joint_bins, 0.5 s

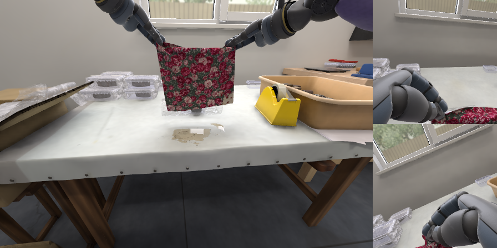R joints 74 43 -55 95 41 -44 105, 705 -184 1009, 43 78 -46, 87 -49 -1, 0, tips 18 40 106, 26 42 107, 7 42 107. L joints 121 19 -117 74 89 -25 88, 712 25 1020, 10 -69 -72, -99 -14 -1, 0, tips 16 -37 106, 26 -41 107, 7 -41 107. Torso joints 248. Head -6 27. Camera 263 -9 990, 88 -9 -47, -10 -100 0

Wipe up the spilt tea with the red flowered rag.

134 124 128 120 135 127 121 0 128 128 128 128 128 128 128 128 128 125 126 136 116 141 122 109 0 128 128 128 128 128 128 128 128 128 128 128 128
